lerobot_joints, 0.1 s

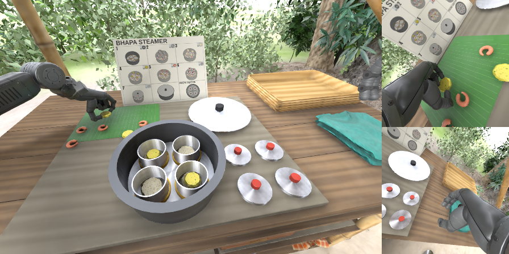R joints 130 65 -69 106 -90 104 -140, 456 -324 242, -1 0 -100, 100 0 -1, 33, tips 15 23 124, 23 71 125, 7 71 125, -10 40 66, -21 39 59. L joints 118 55 -101 71 102 -58 -6, 657 375 44, 0 0 -100, -94 34 0, 21, tips 16 -22 106, 17 -71 107, 7 -43 69, -10 -41 61, -21 -40 55. Torso joints 154. Base. Camera 193 6 380, 77 6 -63, 6 -100 -1
{"right_j1.pos": 130.4, "right_j2.pos": 65.2, "right_j3.pos": -69.2, "right_j4.pos": 105.8, "right_j5.pos": -89.8, "right_j6.pos": 103.8, "right_j7.pos": -140.1, "right_grip.pos": 34, "right_thumb_x.pos": 15.0, "right_thumb_y.pos": 23.0, "right_thumb_z.pos": 124.0, "right_index_x.pos": 23.4, "right_index_y.pos": 70.7, "right_index_z.pos": 125.1, "right_middle_x.pos": 6.5, "right_middle_y.pos": 70.9, "right_middle_z.pos": 124.9, "right_ring_x.pos": -9.7, "right_ring_y.pos": 40.1, "right_ring_z.pos": 66.4, "right_little_x.pos": -20.9, "right_little_y.pos": 38.8, "right_little_z.pos": 59.4, "left_j1.pos": 118.1, "left_j2.pos": 55.4, "left_j3.pos": -101.3, "left_j4.pos": 70.6, "left_j5.pos": 101.6, "left_j6.pos": -57.9, "left_j7.pos": -5.8, "left_grip.pos": 21, "left_thumb_x.pos": 16.5, "left_thumb_y.pos": -21.8, "left_thumb_z.pos": 106.3, "left_index_x.pos": 16.7, "left_index_y.pos": -71.2, "left_index_z.pos": 107.5, "left_middle_x.pos": 6.5, "left_middle_y.pos": -43.5, "left_middle_z.pos": 68.6, "left_ring_x.pos": -9.8, "left_ring_y.pos": -41.0, "left_ring_z.pos": 61.0, "left_little_x.pos": -21.4, "left_little_y.pos": -40.2, "left_little_z.pos": 55.3, "t1.pos": 153.5, "forward.pos": 0.0, "left.pos": 0.0, "turn_left.pos": 0.0}

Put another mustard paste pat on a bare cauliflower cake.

{"right_j1.pos": 130.4, "right_j2.pos": 65.2, "right_j3.pos": -69.2, "right_j4.pos": 105.8, "right_j5.pos": -89.8, "right_j6.pos": 103.8, "right_j7.pos": -140.1, "right_grip.pos": 35, "right_thumb_x.pos": 15.1, "right_thumb_y.pos": 22.4, "right_thumb_z.pos": 124.1, "right_index_x.pos": 23.4, "right_index_y.pos": 70.9, "right_index_z.pos": 125.2, "right_middle_x.pos": 6.5, "right_middle_y.pos": 71.1, "right_middle_z.pos": 124.9, "right_ring_x.pos": -9.8, "right_ring_y.pos": 40.1, "right_ring_z.pos": 66.5, "right_little_x.pos": -21.5, "right_little_y.pos": 38.8, "right_little_z.pos": 59.0, "left_j1.pos": 124.3, "left_j2.pos": 59.1, "left_j3.pos": -103.5, "left_j4.pos": 85.4, "left_j5.pos": 92.1, "left_j6.pos": -60.6, "left_j7.pos": 14.9, "left_grip.pos": 19, "left_thumb_x.pos": 16.9, "left_thumb_y.pos": -24.0, "left_thumb_z.pos": 105.6, "left_index_x.pos": 16.7, "left_index_y.pos": -69.4, "left_index_z.pos": 106.7, "left_middle_x.pos": 6.5, "left_middle_y.pos": -43.5, "left_middle_z.pos": 69.0, "left_ring_x.pos": -10.1, "left_ring_y.pos": -40.5, "left_ring_z.pos": 61.3, "left_little_x.pos": -21.1, "left_little_y.pos": -40.1, "left_little_z.pos": 55.2, "t1.pos": 153.6, "forward.pos": 0.0, "left.pos": 0.1, "turn_left.pos": 0.0}
